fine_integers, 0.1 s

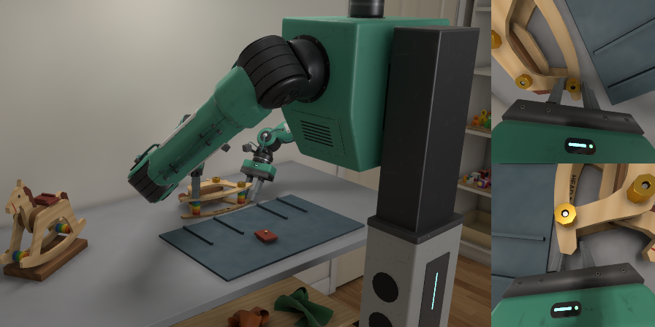R 585 -136 17, -14 53 -83, 97 26 1, 27. L 591 74 81, 0 0 -100, -77 63 0, 35. Base. Camera -684 951 673, 73 -61 -31, -64 -77 2
58534,-13566,1720,-16084,-20938,-4897,2688,59090,7419,8114,13435,-28347,-2,3507,0,0,0

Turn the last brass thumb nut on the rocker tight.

58554,-13578,1709,-16087,-20939,-4895,2686,59190,7455,8042,14692,-27797,49,1607,9,18,2
